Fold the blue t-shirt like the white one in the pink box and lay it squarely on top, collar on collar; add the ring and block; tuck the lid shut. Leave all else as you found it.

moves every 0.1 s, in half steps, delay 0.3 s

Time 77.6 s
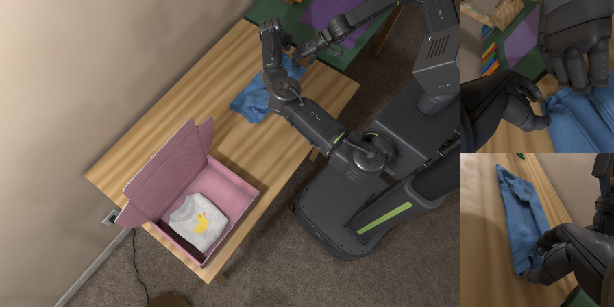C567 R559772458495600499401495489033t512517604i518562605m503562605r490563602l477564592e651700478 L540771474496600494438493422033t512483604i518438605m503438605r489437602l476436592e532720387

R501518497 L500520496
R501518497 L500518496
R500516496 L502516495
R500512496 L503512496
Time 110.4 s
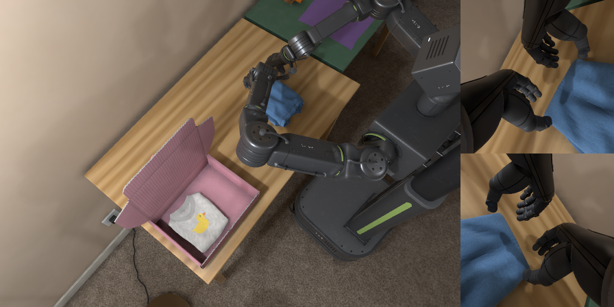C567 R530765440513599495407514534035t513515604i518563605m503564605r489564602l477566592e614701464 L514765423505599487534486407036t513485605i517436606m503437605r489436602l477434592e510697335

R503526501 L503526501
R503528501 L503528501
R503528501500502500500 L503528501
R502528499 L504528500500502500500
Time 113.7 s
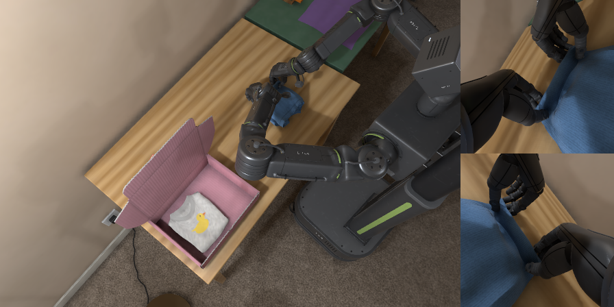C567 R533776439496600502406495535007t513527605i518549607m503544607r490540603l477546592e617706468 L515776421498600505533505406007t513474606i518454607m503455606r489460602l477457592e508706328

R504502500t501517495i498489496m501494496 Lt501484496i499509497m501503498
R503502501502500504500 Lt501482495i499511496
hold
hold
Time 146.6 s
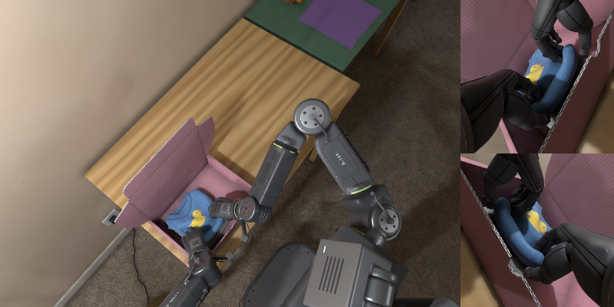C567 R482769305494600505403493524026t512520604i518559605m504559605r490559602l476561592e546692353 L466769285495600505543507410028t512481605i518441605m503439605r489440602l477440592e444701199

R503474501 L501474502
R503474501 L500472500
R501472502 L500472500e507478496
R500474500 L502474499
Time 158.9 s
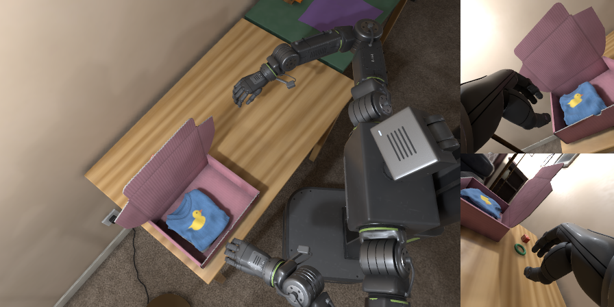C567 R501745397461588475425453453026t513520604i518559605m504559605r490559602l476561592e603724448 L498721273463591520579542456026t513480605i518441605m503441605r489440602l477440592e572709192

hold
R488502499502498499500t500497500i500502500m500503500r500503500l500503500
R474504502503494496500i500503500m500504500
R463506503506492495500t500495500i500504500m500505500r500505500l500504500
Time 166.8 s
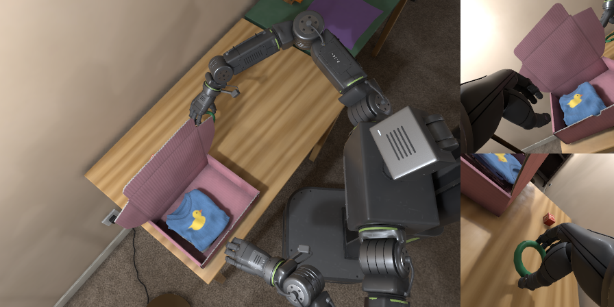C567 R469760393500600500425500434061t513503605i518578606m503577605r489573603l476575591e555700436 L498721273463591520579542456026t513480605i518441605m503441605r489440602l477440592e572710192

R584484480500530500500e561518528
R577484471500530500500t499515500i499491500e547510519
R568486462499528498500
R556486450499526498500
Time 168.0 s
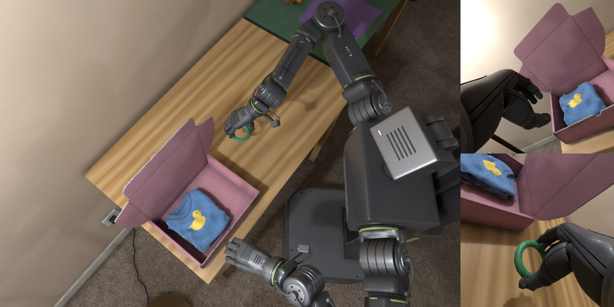C567 R499752369500600500403500477061t512503605i517578606m503577605r489573603l476575591e559695437 L498721273463591520579542456026t513480605i518441605m503441605r489440602l477440592e572709192

R487500419498514501500e427464416
R481502418500512500500e430464410
R477502418500512500500
R475502419498512501500
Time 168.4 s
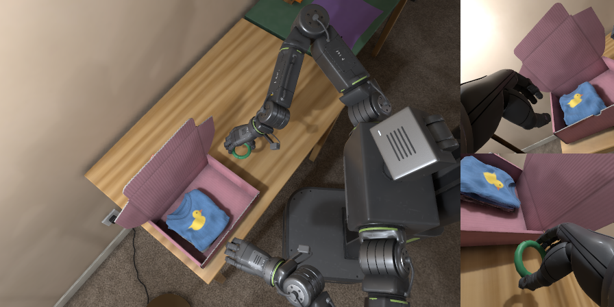C567 R498752352500600500401500489061t512503605i517578606m503577605r489573603l476575591e545688424 L498721273463591520579542456026t513480605i518441605m503441605r489440602l477440592e572710192

R473504424498512501500
R474504430498510501500
R478506437500510500500e463498425
R482510446498510501500e474488426
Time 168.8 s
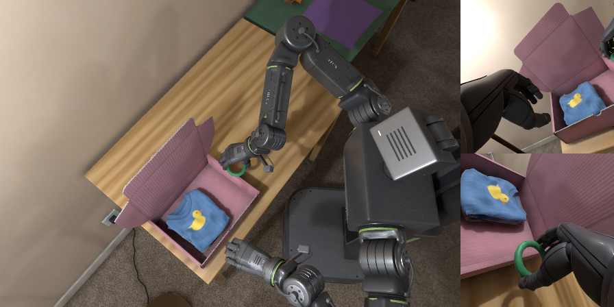C567 R493753337500600500400500497061t512503605i517578606m503577605r489573603l476575591e534685408 L498721273463591520579542456026t513480605i518441605m503441605r489440602l477440592e572710192

R484516454498508501500e481484431
R484530463499506503500e481498440
R486542467501506502500
R491554478
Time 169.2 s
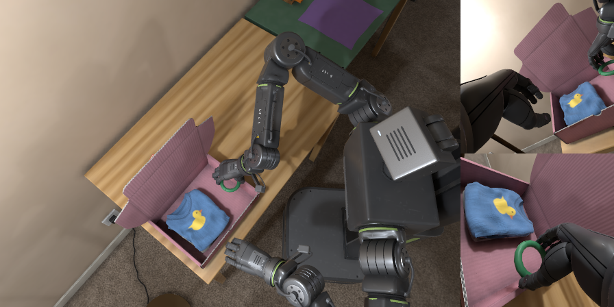C567 R489755326501600500400501503061t512503605i517578606m503577605r489573603l476575591e528683395 L498721273463591520579542456026t513480605i518441605m503441605r489440602l477440592e572709192

R495556485498504501500
R499552494498502501500e480544487
R502548499
R503546501t502515500
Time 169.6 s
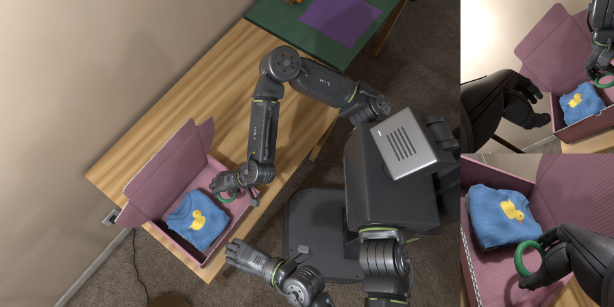C567 R487762321500600501400500506061t512503605i517578606m503577605r489573603l476575591e524687387 L498721273463591520579542456026t513480605i518441605m503441605r489440602l477440592e572709192

R502544504
R501540502
R501536502
R503522501
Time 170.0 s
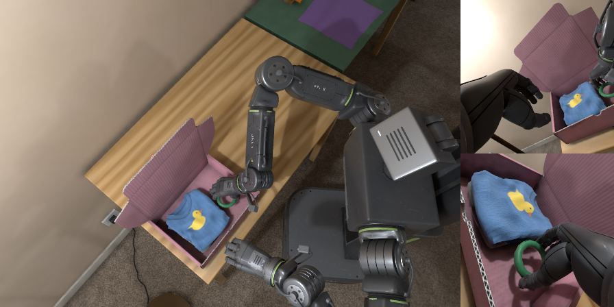C567 R486772321500600500400500506061t513503605i517578606m503577605r489573603l476575591e521694386 L498721273463591520579542456026t513480605i518441605m503441605r489440602l477440592e572709192

R504510503
hold
hold
Rt499515500
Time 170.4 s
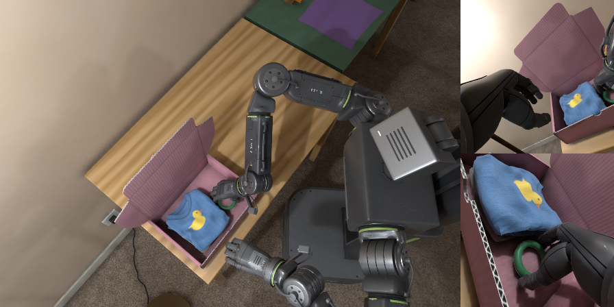C567 R486777321500600500400500506061t514503605i517578606m503577605r489573603l476575591e520697386 L498721273463591520579542456026t513480605i518441605m503441605r489440602l477440592e572709192

Rt499511500i500494501m500496500
Rt500504500i500498500m500499500
Rt501499500i500501500m500501500r500501500
Rt501499500i500501500m500501500r500502500l500502500
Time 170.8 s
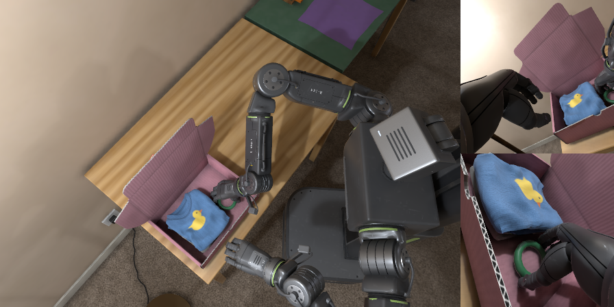C567 R486777321500600500400500506062t513503605i517578606m503577605r489573603l476575591e520697386 L498721273463591520579542456026t513480605i518441605m503441605r489440602l477440592e572710192

Rt500498500i500502500m500502500r500503500l500503500
Rt500498500i500502500m500503500r500503500l501501500
Ri500502500l500502499
Rt500497500i500502500m500504500r500507500l500505498
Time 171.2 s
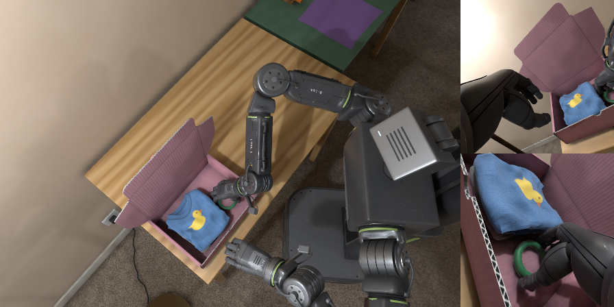C567 R486777321500600500400500506065t514501605i517580606m503578605r489575603l476576591e520697386 L498721273463591520579542456026t513480605i518441605m503441605r489440602l477440592e572710192

R501496502t499497500r500507500l500507497
R501486502t499497500i500501500
R503472501
R503460501
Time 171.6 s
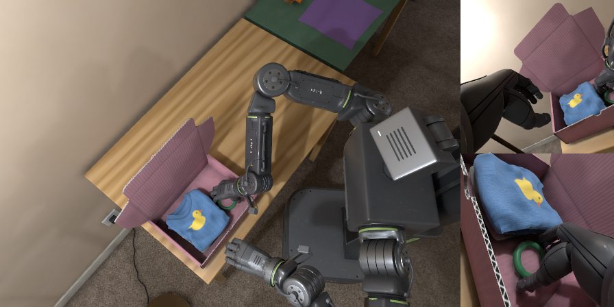C567 R486777321500600500400500506073t513497605i518583606m503583605r489582603l477581590e520697386 L498721273463591520579542456026t513480605i518441605m503441605r489440602l477440592e572710192

R503454501e510470502
R502450504t500499500
R502446504
R504440509500498500500
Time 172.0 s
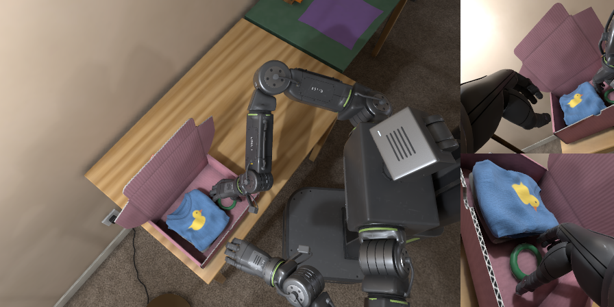C567 R486772321500600500400500506075t513496605i518583606m503583605r489583603l477584588e522694387 L498721273463591520579542456026t513480605i518441605m503441605r489440602l477440592e572710192

R510438515500496500500
R513438527500492500500
R519446538500492500500
R521462546500490500500e531474554
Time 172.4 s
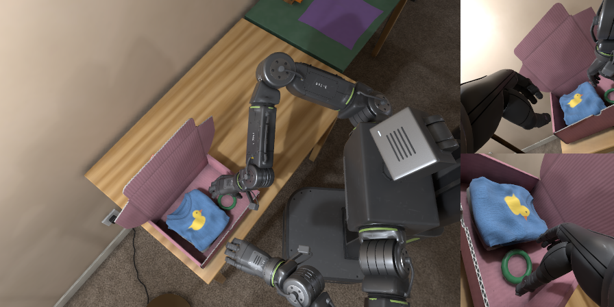C567 R487761322500600500400500505076t513495605i518583606m503583605r489583603l477584588e524688390 L498721273463591520579542456026t513480605i518441605m503441605r489440602l477440592e572710192

R524478553500488500500
R526488561500486500500
R528492569502486499500
R528492578502486499500
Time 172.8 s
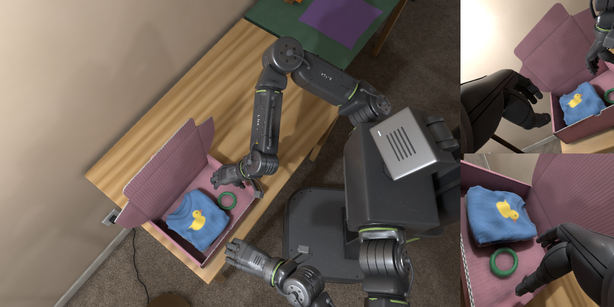C567 R490753329500600500400500499076t513495605i518583606m503583605r489583603l477584588e530683400 L498721273463591520579542456026t513480605i518441605m503441605r489440602l477440592e572710192

R529494584500486500500t500501500i500499500m500499500r500499499l500499501e557508588
R529496589500484500500t500502501
R529496589500484500500t500508502i500496501m500498500r500497500l500498501
R524498589502486499500t500503500i500498500m500497500r500498500
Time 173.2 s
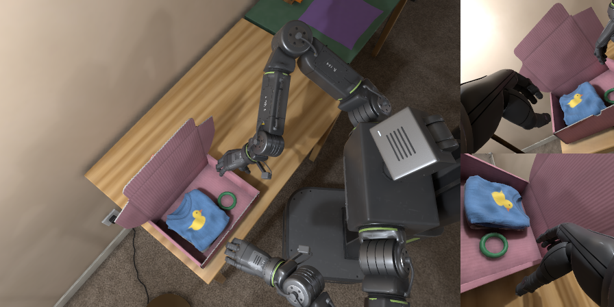C567 R494752341500600500400500491076t513495605i518583606m503583605r489583603l477584588e538684415 L498721273463591520579542456026t513480605i518441605m503441605r489440602l477440592e572710192

R520498584500486500500t500501500i500499500m500499500r500497500l500497501
R516500581500480500500t500495498i500502499m500498500l500499500
R510500578499476503500t500500499i500498500m500496500r500497500l500498501
R506502575499472503500i500497500
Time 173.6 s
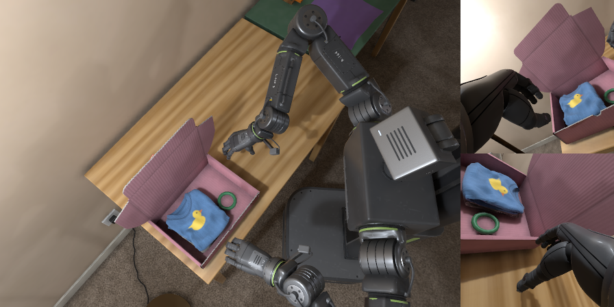C567 R499752357499600500402499482067t513500606i518580606m503581605r489581602l477581589e552689431 L498721273463591520579542456026t513480605i518441605m503441605r489440602l477440592e572710192

R502504575498472505500t500504500i500496500l500498501e580564552
R499504574498474505500t500501500i500501500e572562540
R496506573498476505500t500507501i500498500m500498500
R494506568500476504500t499500500i500501500m501500500
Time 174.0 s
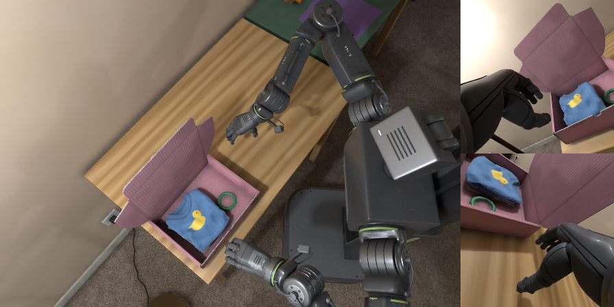C567 R500752372498600498406497465065t513500605i518578606m503577605r489577602l477579590e567698442 L498721273463591520579542456026t513480605i518441605m503441605r489440602l477440592e572710192

R492506564499476503500t500506500i500497500m500498500
R488506562499478503500t500512500i500494501m500497500
R489506559500480504500t501517499i500491500m500495499
R489508555500480504500t500497500i500502500m500501500
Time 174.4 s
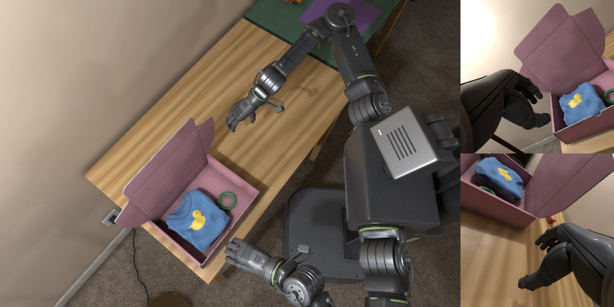C567 R499753384495600497412495453061t513503605i517577606m504576605r489577602l477578591e578707447 L498721273463591520579542456026t513480605i518441605m503441605r489440602l477440592e572709192

R489506550499482503500t500489499i500505499m500503500
R488506544499484503500
R489506537499486503500
R495504525
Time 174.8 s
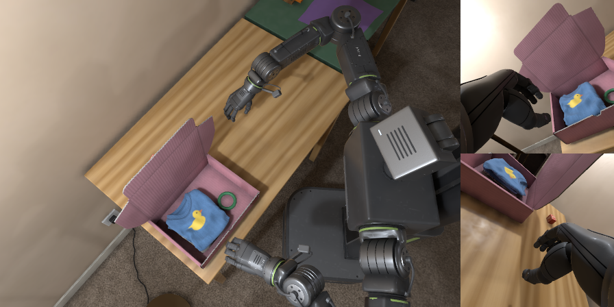C567 R497755395494600495420492441054t513508605i518575606m503575605r489577602l477578591e582710448 L498721273463591520579542456026t513480605i518441605m503441605r489440602l477440592e572709192

hold
hold
hold
hold
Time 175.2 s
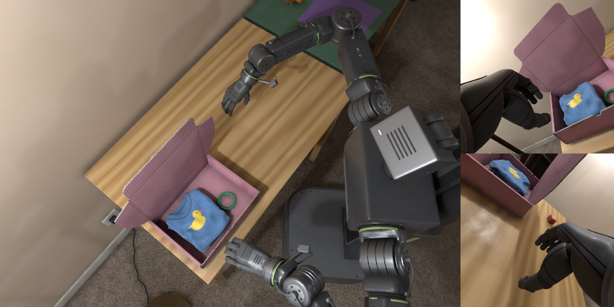C567 R495756400493600494424491436061t513503604i518577605m503576605r489577602l477578591e583711448 L498721273463591520579542456026t513480605i518441605m503441605r489440602l477440592e572709192

hold
R501500497
hold
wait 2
R502498499
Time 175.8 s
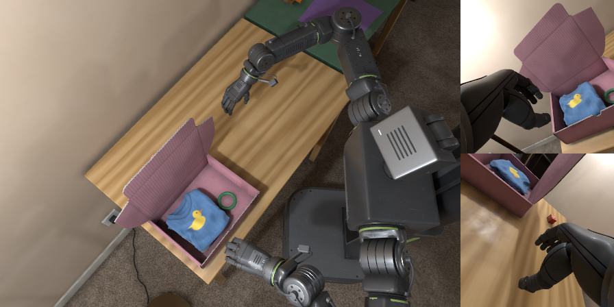C567 R495756400493600494424491436061t513503604i518577605m503576605r489577602l477578591e583711448 L498721273463591520579542456026t513480605i518441605m503441605r489440602l477440592e572709192

B508501504
B522502512
B536503520
B545504524
B548505526
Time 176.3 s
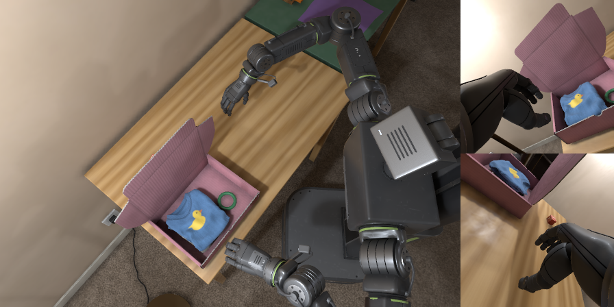C567 R488755397493600494425490434061t513503604i518577605m503576605r489577602l477578591e576711447 L495720271462590519580543458026t513480605i518441605m503441605r489440602l477440592e570709191

B544504524
B535503519
B521502512
hold
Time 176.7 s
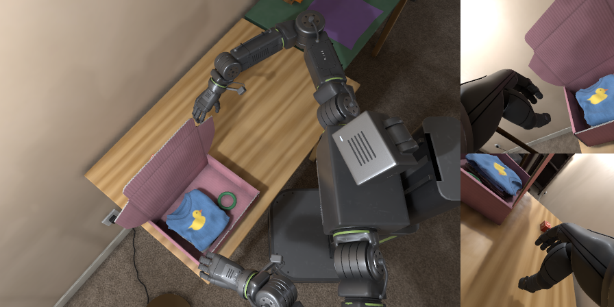C567 R461756387494600494430492429061t513503604i518577605m503576605r489577602l477578591e547711444 L477722261461591516583542464026t513480605i518441605m503441605r489440602l477440592e560709188

hold
hold
hold
hold
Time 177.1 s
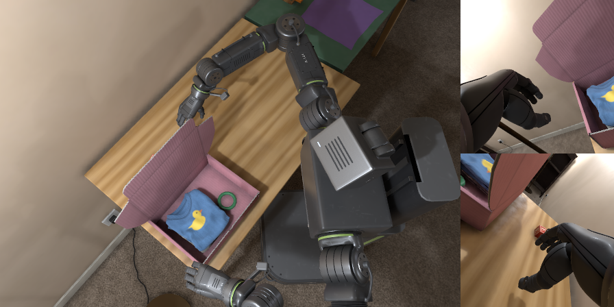C567 R458756385494600493431491428061t513503604i518577605m503576605r489577602l477578591e540711443 L476721259461591516584543465026t513480605i518441605m503441605r489440602l477440592e558710187

hold
hold
hold
hold
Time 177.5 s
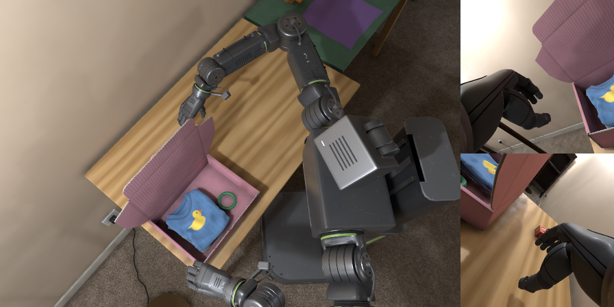C567 R458756385494600493431491428061t513503604i518577605m503576605r489577602l477578591e539711443 L475721260461591516584542465026t513480605i518441605m503441605r489440602l477440592e557709187

hold
R490500494500496500500
R479500486502492499500
R470502479504490498500
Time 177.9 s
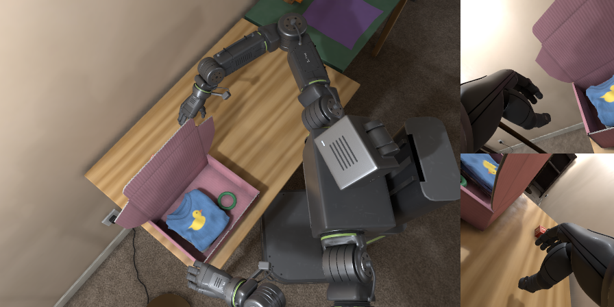C567 R458756385494600493431491428061t513503604i518577605m503576605r489577602l477578591e540711443 L475721260461591516584542465026t513480605i518441605m503441605r489440602l477440592e557709187

R464504473504488498500
R459504471504486498500
R455506469504486498500
R453508468504484498500
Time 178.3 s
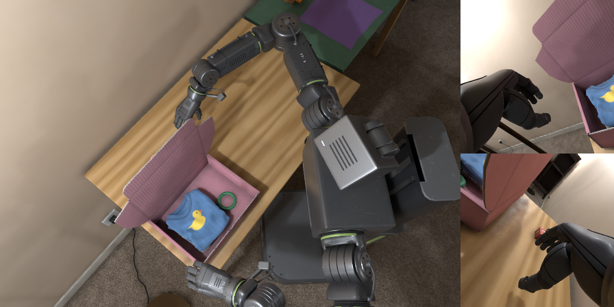C567 R453756382495600495435493424061t513503604i518577605m503576605r489577602l477578591e532708440 L475721260461591516584542465026t513480605i518441605m503441605r489440602l477440592e557709187

R449510465504482498500
R447512461504482498500
R445514458504480498500e424492446
R446514455505480497500
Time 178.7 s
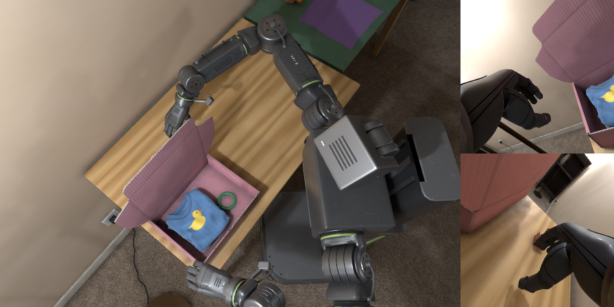C567 R443758376498600497445496417061t513503604i518577605m503576605r489577602l477578591e520705434 L475721260461591516584542465026t513480605i518441605m503441605r489440602l477440592e557709187

R446514455506480499500
R445516452504484500500
R442518451501488502500
R445520452500492500500
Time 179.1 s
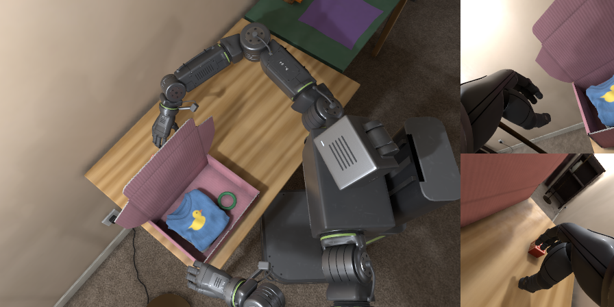C567 R434761369500600500454500411061t513503604i518577605m503576605r489577602l477578591e507705424 L475721259461591516584542465026t513480605i518441605m503441605r489440602l477440592e557709187

R448520454498494501500
R462522465499494503500
R477526476501494502500
R489534487
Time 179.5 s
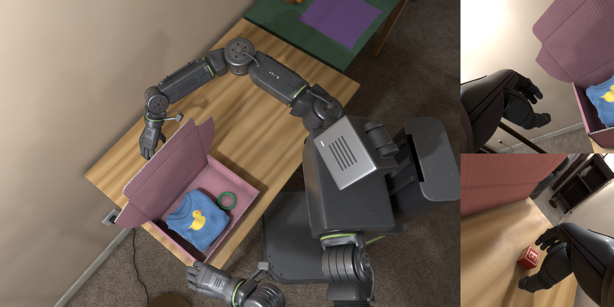C567 R422765359501600500461500408061t513503604i518577605m503576605r489577602l477578591e496708413 L475721259461591516584542465026t513480605i518441605m503441605r489440602l477440592e557709187

R495540494e492518484
R497542499e492520488
R500538500e496518493
R503526501e495514494
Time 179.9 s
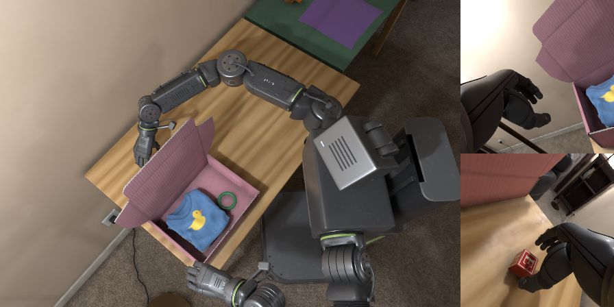C567 R420770356501600500463501407061t513503604i518577605m503576605r489577602l477578591e493712407 L475721259461591516584542465026t513480605i518441605m503441605r489440602l477440592e557710187

hold
hold
hold
hold
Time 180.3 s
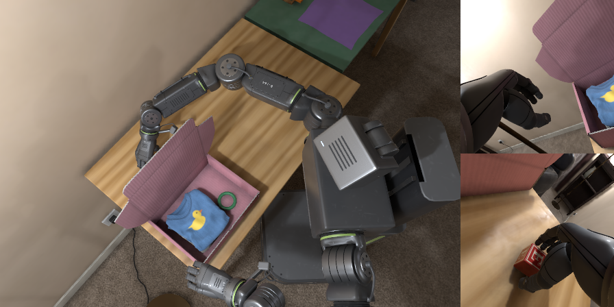C567 R420776356501600500463501407061t513503604i518577605m503576605r489577602l477578591e492714407 L475721259461591516584542465026t513480605i518441605m503441605r489440602l477440592e557710187

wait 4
Rt500507500i500495500m500494500r500494500l500496501
Rt500513500i500489500m500489500r500488500l500490501
Rt500513500i500488500m500488500r500488500l500487501
Rt500512500i500488500m500488500r500488500l500488500
Rt500510500i500488500m500488500r500488500l500489500
Rt500508500i500495500m500495500r500495500l500496500
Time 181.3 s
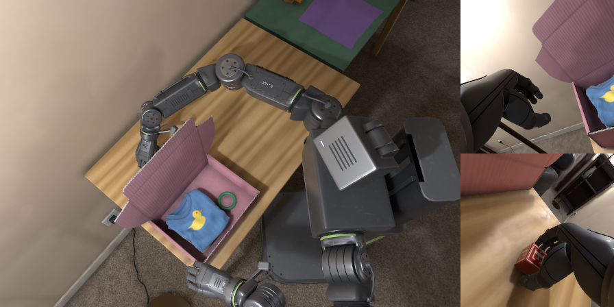C567 R420776356500600500463501407041t513513604i517567605m503566605r489567602l477568592e492714407 L475721259461591516584542465026t513480605i518441605m503441605r489440602l477440592e557709187

Rt500502499i500499499m500500499r500496500l500497500
Rt500510498i500496499m500499499
Rt501516496i500492498m500496498
Rt501517496i500491498m500495498
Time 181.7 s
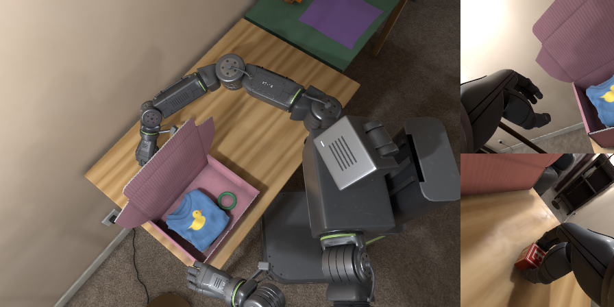C567 R420776356500600500463501407032t513516605i518561606m503561606r489558602l477559592e492714407 L475721259461591516584542465026t513480605i518441605m503441605r489440602l477440592e557709187

Rt501518495i500489497m500492498r500498500l500498500
Rt501517496
Ri499489498l500498500
hold
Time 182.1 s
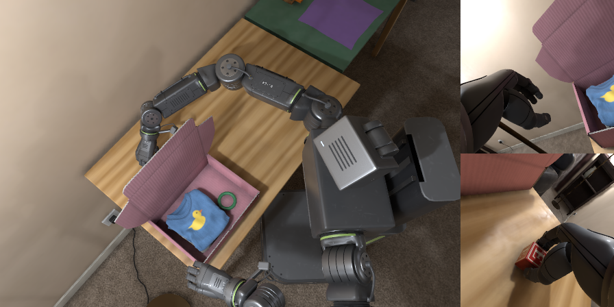C567 R420776356501600500463501407030t513518604i518561605m503561605r489555602l477557592e492714407 L475721259461591516584542465026t513480605i518441605m503441605r489440602l477440592e557709187

hold
R504484504
R508468507
R512458510
